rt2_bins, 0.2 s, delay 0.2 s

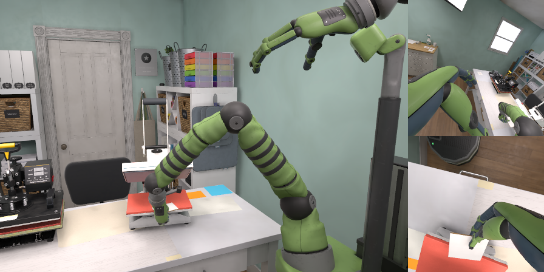R 456 -594 138, -31 -87 -38, 13 36 -93, 0, tips 14 33 147, 22 46 144, 7 49 144. L 352 23 713, 3 -77 -64, -100 -4 0, 118, tips 15 27 141, 23 -110 144, 6 -110 144. Camera 758 545 681, -38 -90 -18, -92 39 0

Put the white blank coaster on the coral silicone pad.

0 130 115 126 128 128 128 254 128 128 128 128 128 128 128 128 128 128 128 128 128 128 128 0 128 128 128 128 128 128 128 128 128
